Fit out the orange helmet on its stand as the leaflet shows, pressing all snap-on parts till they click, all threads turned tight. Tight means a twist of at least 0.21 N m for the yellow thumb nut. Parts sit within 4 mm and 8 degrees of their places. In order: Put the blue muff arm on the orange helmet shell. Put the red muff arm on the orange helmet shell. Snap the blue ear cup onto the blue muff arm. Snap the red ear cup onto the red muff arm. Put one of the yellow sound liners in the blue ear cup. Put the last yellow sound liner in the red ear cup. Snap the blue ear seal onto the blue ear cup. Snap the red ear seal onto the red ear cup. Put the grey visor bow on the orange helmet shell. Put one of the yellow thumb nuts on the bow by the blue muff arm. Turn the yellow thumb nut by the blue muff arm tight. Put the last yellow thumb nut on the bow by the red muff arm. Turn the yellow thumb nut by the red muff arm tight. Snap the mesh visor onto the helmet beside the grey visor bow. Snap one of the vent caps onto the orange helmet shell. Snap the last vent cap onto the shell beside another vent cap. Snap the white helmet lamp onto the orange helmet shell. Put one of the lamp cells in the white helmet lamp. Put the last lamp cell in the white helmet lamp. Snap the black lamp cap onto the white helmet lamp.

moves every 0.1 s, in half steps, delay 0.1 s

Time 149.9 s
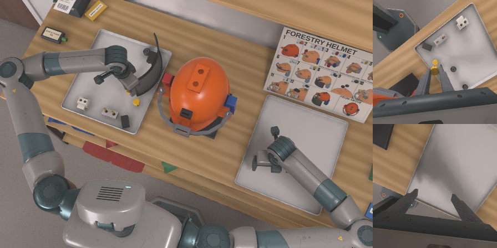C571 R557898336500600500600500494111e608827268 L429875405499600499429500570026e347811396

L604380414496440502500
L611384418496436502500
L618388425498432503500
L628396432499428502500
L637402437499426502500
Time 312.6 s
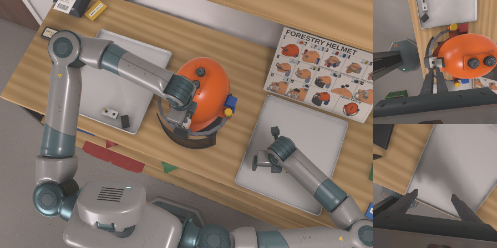C571 R557898335500600500600500494111e608826268 L481845367501600505536495593009e401774395

hold
hold
hold
hold
hold
L498496499
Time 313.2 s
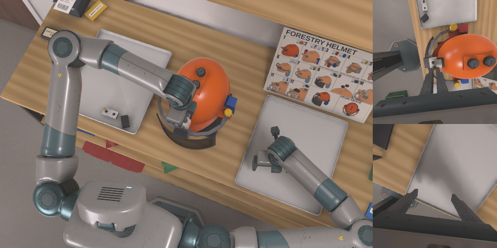C571 R557898336500600500600500494111e608826268 L480845368501600505536495593009e401774395

L498494499
L497490498
L497488498
L497486498
L497488498
L497490498
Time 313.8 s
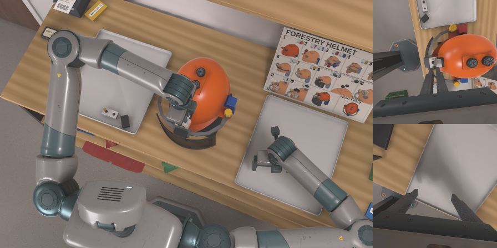C571 R557898336500600500600500494111e608826268 L480843368501600505536495593009e400773395

hold
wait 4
L498500496
L498502495
L499504493
L499506493503500499500
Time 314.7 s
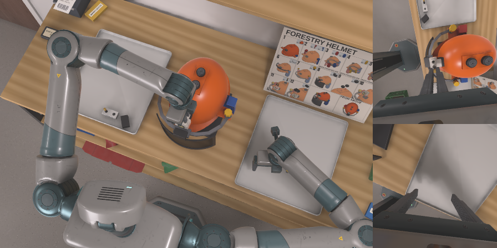C571 R557898336500600500600500494111e608826268 L480842367501600505536495593009e401773395

L498510495
L498512496
L497514498
L497514501
L497514501
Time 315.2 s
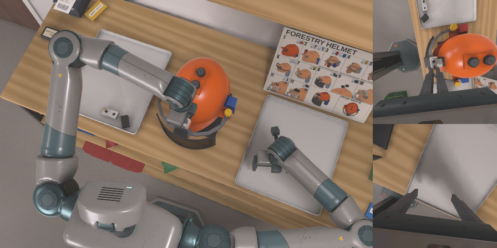C571 R557898336500600500600500494111e608826268 L481845367501600506536494593009e401774395

L497514501
L497498498
hold
hold
hold
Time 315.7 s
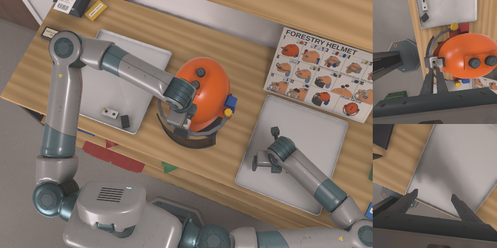C571 R557898336500600500600500494111e608826268 L481845367501600505536495593009e401774395

hold
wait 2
L498496499
L498492499
L498488499
L498486499
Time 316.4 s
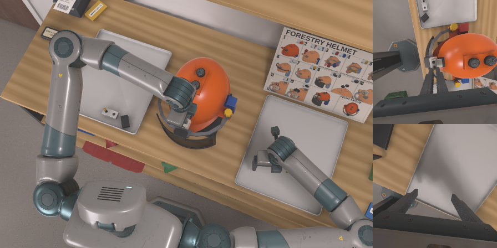C571 R557898336500600500600500494111e608826268 L481845367501600506536494593009e401774395

L497484498
L497486498
L497488498
hold
hold
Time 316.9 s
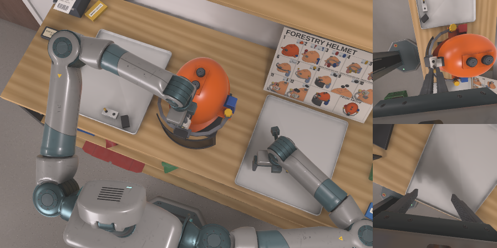C571 R557898336500600500600500494111e608826268 L481842367501600506536494593009e401772395

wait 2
L497500498
L497504498
L497508498
L497512498502500501500
L497512498
L498514499
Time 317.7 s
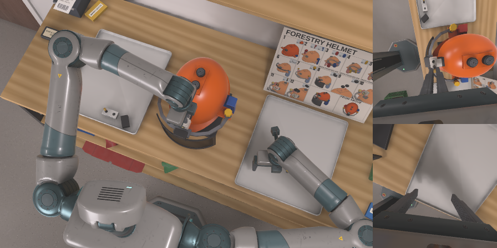C571 R557898336500600500600500494111e608826268 L481844367501600506536494593009e402773395

L498514499
L498514499
L498514499
L498498499
hold
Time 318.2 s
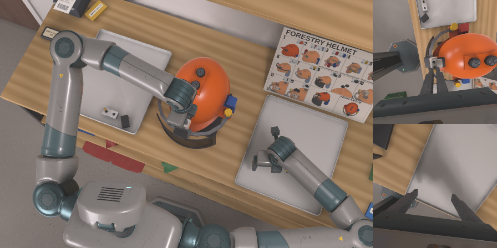C571 R557898335500600500600500494111e608826268 L481846366501600506536494593009e402774395

L497496501
hold
hold
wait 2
L498494499
L498490499
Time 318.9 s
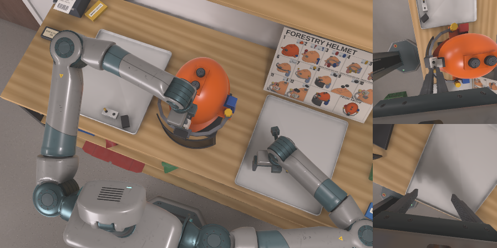C571 R557898336500600500600500494111e608826268 L481845367500600506536494593009e402774395

L498488499
L497486498
L497486498
L497486498
hold
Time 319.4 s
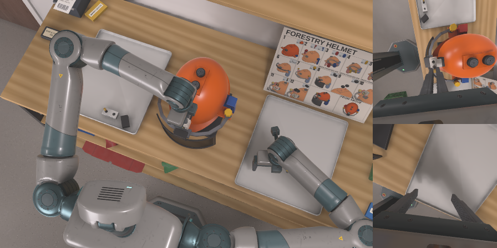C571 R557898336500600500600500494111e608826268 L481843367500600506536494593009e402773395

hold
L498496496
hold
hold
L497498498
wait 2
L497500498
L496504495
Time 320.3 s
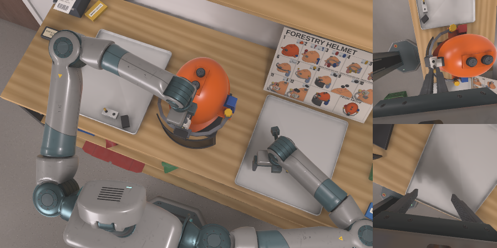C571 R557898336500600500600500494111e608826268 L481842367500600506536494593009e402773395

L494506494
L496506495
L497506498
L496506500
L496506500
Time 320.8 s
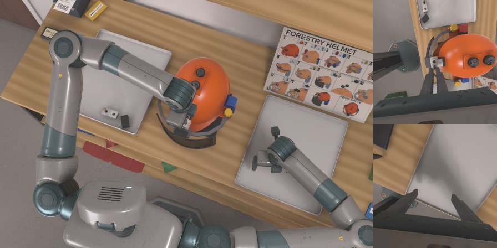C571 R557898336500600500600500494111e608826268 L480844366500600506536494593009e402773395

L497506501
L498506499
L498506499
L497506498
L497506498
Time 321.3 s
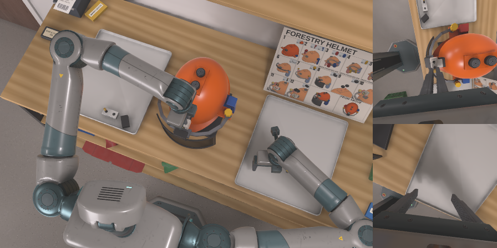C571 R557898336500600500600500494111e608826268 L480845366501600506536494593009e402774395

L497506498
L497506498
L498508499
L498510499
L497512501
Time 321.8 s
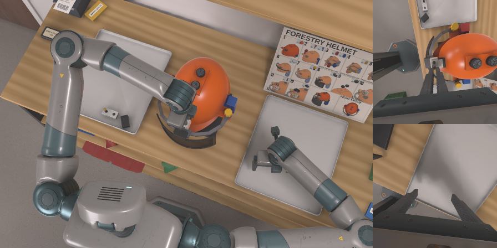C571 R557898336500600500600500494111e608826268 L480847366500600506536494593009e402775396

L497514501
L497514501
L498514499
L497514498
L497514498
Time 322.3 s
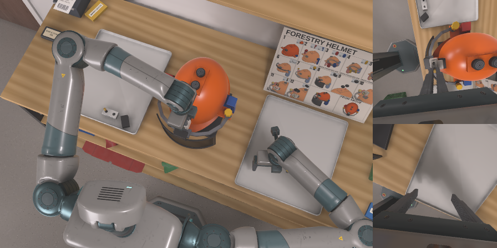C571 R557898336500600500600500494111e608826268 L480850367500600506536494593009e402777396

L497514498
hold
hold
hold
hold
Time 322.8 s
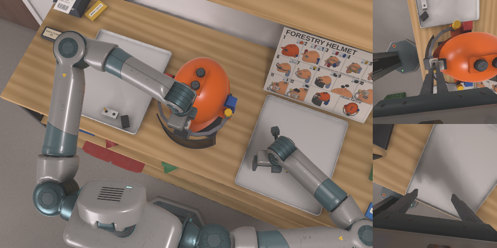C571 R557898336500600500600500494111e608826268 L480852367501600507536494593009e403778397

L498500499
L498502499
hold
L497502501501500498510
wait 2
L497500498
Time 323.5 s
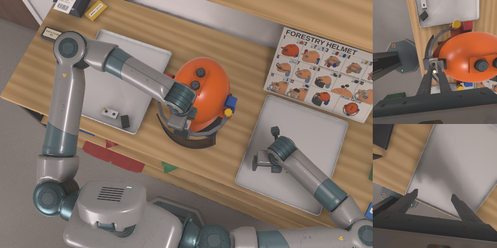C571 R557898336500600500600500494111e608826268 L480853367501600507536493593019e402779397

hold
hold
L495476497500498500500
L487456499500494500500
L459452511500486500500e457470494
L423462526499478502505e419478500
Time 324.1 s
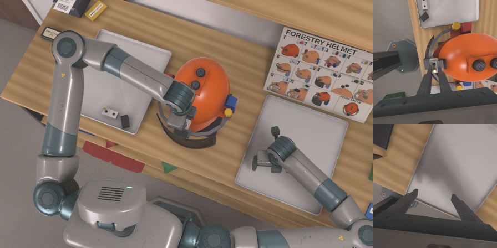C571 R557898336500600500600500494111e608826268 L479848367501600507534493594019e400776396

L387480542497472501500e380492506
L362496553497468501500
L347510559497466501500
L342522560497464501500
L343538558498462503500
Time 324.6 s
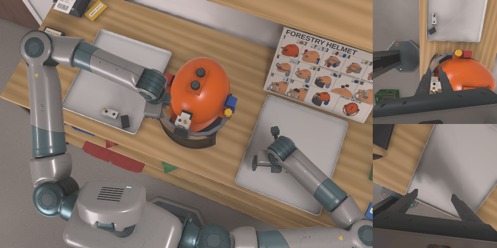C571 R557898336500600500600500494111e608826268 L454848377500600505514495599024e373777397

L346552558498458503500e341552481
L355572554496456502500e351560475
L363590551497454501500
L372606547496454500500
L379616544498454499500
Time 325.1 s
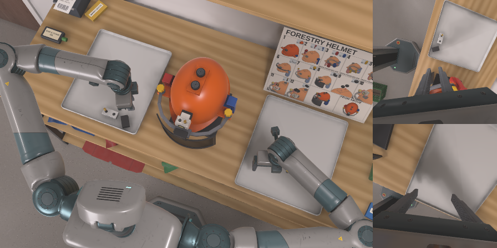C571 R557898336500600500600500494111e608826267 L427862387498600503485497599024e343790392

L383620544497458498500
L386620543498462496500
L388616544499472497500e398574445
L393608543499480497500e414562445
L406594541e431548452
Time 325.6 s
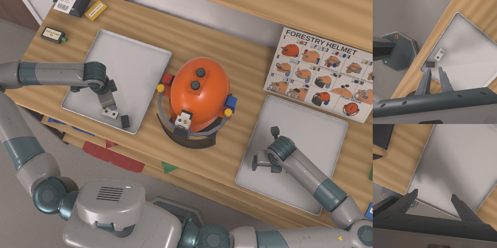C571 R557898336500600500600500494111e608826268 L405885396500600500462500592024e322805382

L421578534
L449550522
L471526511
L489508503
hold
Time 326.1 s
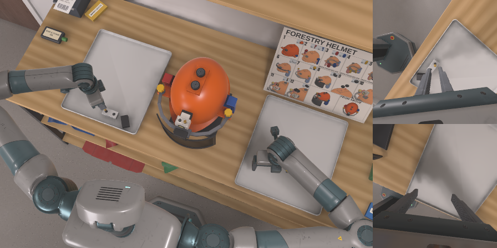C571 R557898336500600500600500494111e608826268 L394895401500600500460500592024e315811376

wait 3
L501498498
hold
hold
L501532498
L501564498500498500500
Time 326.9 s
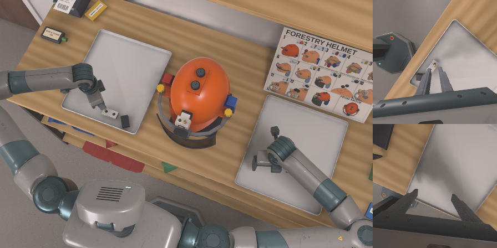C571 R557898336500600500600500494111e608826268 L395896401500600500460500592024e315811376

L501584498
L500578500
L499554497
L499532497
hold
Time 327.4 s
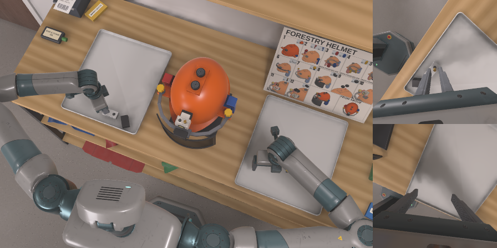C571 R557898336500600500600500494111e608826268 L395909401500600500459500591024e317817378

hold
hold
L500498500500500500483
hold
hold
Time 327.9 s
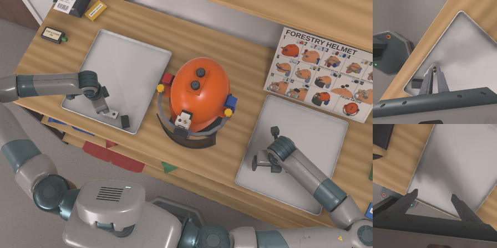C571 R557898336500600500600500494111e608826268 L395910401500600500459500591009e317817378

hold
hold
L499500497500500500497
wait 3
L499476497
Re501500503 L499454497e497476498
L504432498
L511420493
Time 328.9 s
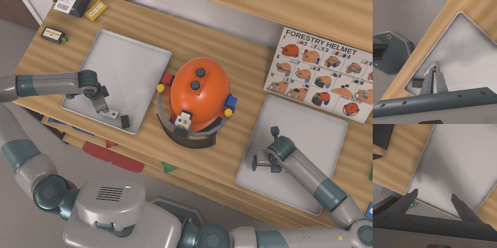C571 R557898336500600500600500494111e608826268 L395906401500600500459500591009e316815378

L529404482499506497500
L548388472498512496500
L566372464497520494500e529442521
L577364456495528493500e542436528
L584360453496536491500e552428530
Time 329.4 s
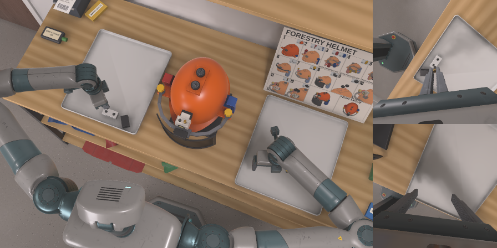C571 R557898336500600500600500494111e608826268 L403886397502600499465502594009e320805380

L590360450498544492500
L596366448500550491500
L605374449504556493500
L616390446506556497500
L626404445507554499500e636420547
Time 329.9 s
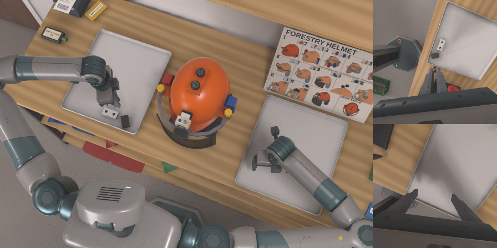C571 R557898336500600500600500494111e608826268 L421860388507600498496502600009e334791387

L636418442508548502500
L642430440510540503500
L645438439510534503500
L645444439509530505500
L645450439507526504500e679440505
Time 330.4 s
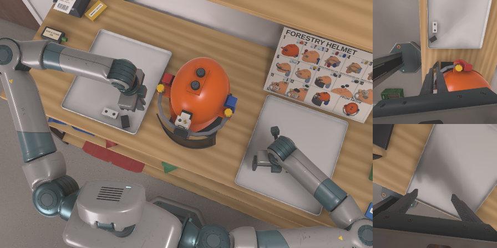C571 R557898336500600500600500494111e608826268 L448845378505600503525496597009e366776395

L640458439507520504500e671446493
L621476449506514501500e647462489
L594496459e616482490
L558506475
L528506486
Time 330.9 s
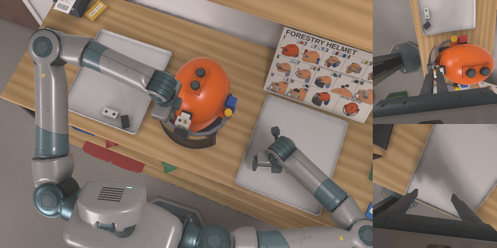C571 R557898336500600500600500494111e608826268 L473840368502600506536494593009e393769394

hold
L501500498500500500500
hold
L498498499500500500500
hold
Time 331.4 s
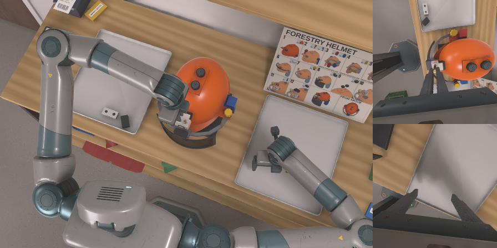C571 R557898336500600500600500494111e608826268 L476841368502600506536494593009e395769394

L497498498
hold
L494498499
hold
hold
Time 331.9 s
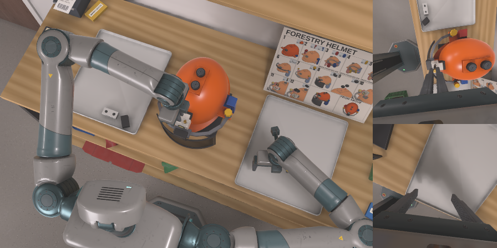C571 R557898336500600500600500494111e608826268 L475841368502600506536494593009e394769394

hold
hold
L498502499
L498506499
L500510500
L499512502
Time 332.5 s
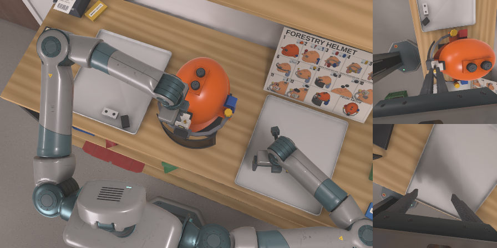C571 R557898336500600500600500494111e608826268 L475841368502600506536494593009e395769394

L499514502
L497512501
L498510499
L498508499
L498508499
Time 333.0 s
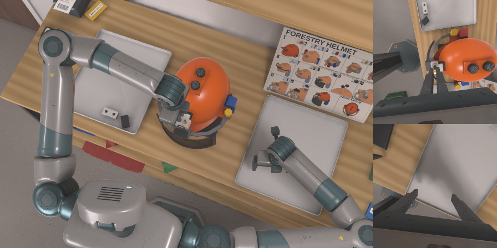C571 R557898336500600500600500494111e608826268 L476844368502600506536494593009e395771395

L498510499
L497510498
L497510498
L497510498
L498512499
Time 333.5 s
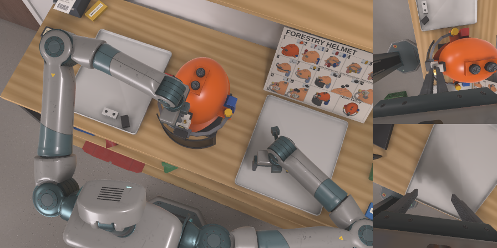C571 R557898336500600500600500494111e608826268 L476846368502600506536494593009e395772395

L497512501
L497514501
L497514501
L497514498
L498514499
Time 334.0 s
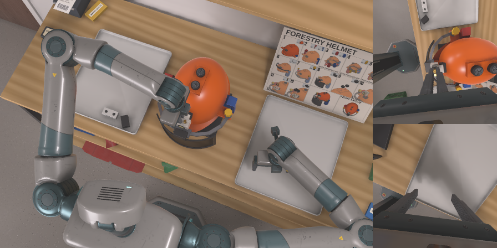C571 R557898336500600500600500494111e608826268 L476849368502600506536494593009e396774396

L498514499
L497514501
L497514501
L496512500
L497508498
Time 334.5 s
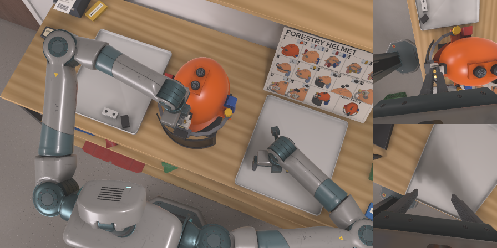C571 R557898336500600500600500494111e608826268 L476852369502600506536494593009e396776397

hold
hold
hold
L498500499500500500510
hold
hold
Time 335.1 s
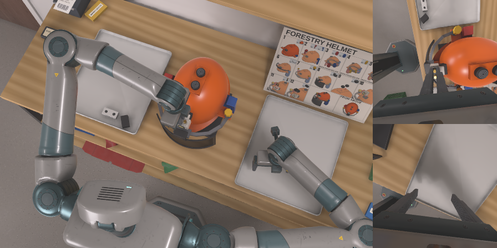C571 R557898336500600500600500494111e608826268 L476853369502600506536494593019e396776397

L497498498
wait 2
L497476498
L489456499500504500500
L464444507499524502500
L433450517497544505523e429490499
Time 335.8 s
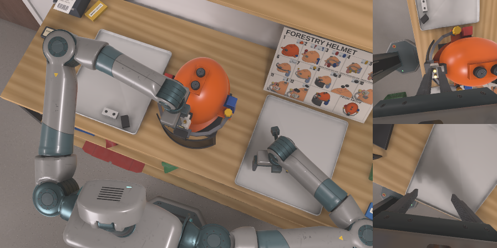C571 R557898336500600500600500494111e608826268 L475849369502600506537494593019e394774396

L397478532498564508500e398518509
L374512539498572508500e378544513
L366552542496574507500e371574517
L371582542496570507500
L380604538497566505500
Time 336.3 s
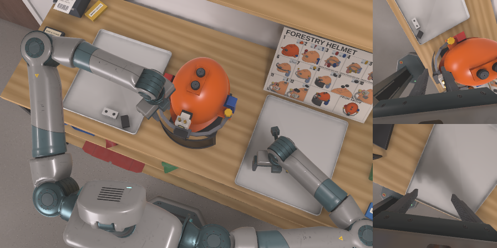C571 R557898336500600500600500494111e608826268 L455849375500600504572497569042e371783398

L388616536498562503500
L395624535496556502500
L398628534497552501500e387600484
L401630536497546501500e394594477
L404630535498540499500e396586469
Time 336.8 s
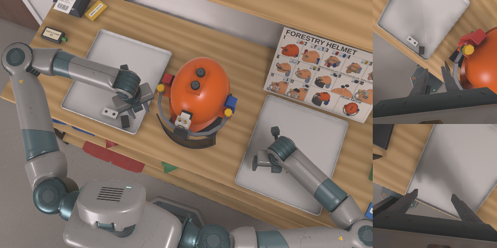C571 R557898336500600500600500494111e608826268 L435872382500600501593500536042e349803397

L409628536500530500500
L415622532500520500500
L425606527
L439586523
L459556516
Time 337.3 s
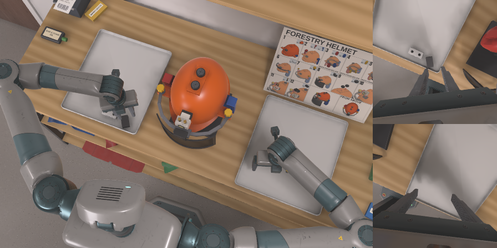C571 R557898336500600500600500494111e608826268 L418896389500600500598500520042e333816390

hold
hold
hold
hold
hold
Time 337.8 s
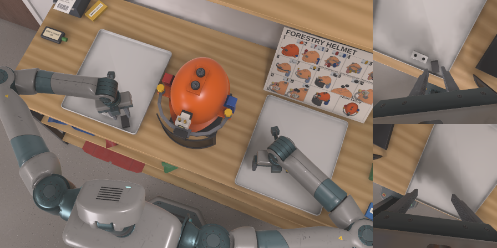C571 R557898336500600500600500494111e608826268 L414902390500600500598500519042e331818388

hold
hold
L501498498
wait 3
L503534495
L503568490
L503588490
